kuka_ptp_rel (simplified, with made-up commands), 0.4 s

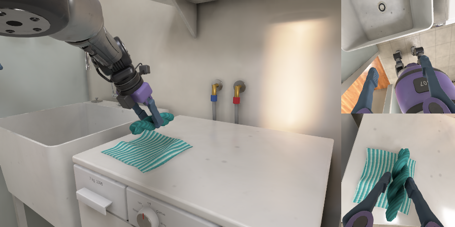R joints 107 63 -118 103 -112 54 54, 585 -381 97, 54 -4 -84, -8 -100 0, 35. L joints 116 30 -91 112 -65 93 -97, 375 93 252, 0 0 -100, 0 -100 0, 100. Torso joints 220. Camera 107 -800 273, 78 58 -24, 59 -81 -2

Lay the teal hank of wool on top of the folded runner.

R: PTP_REL {A1 -3.59, A2 -2.88, A3 -2.41, A4 1.23, A5 -6.35, A6 -3.69, A7 7.31}
R: GRIP(25.4)
L: PTP_REL {A1 -0.05, A2 0.05, A3 -0.03, A4 0.08, A5 -0.06, A6 -0.06, A7 0.02}
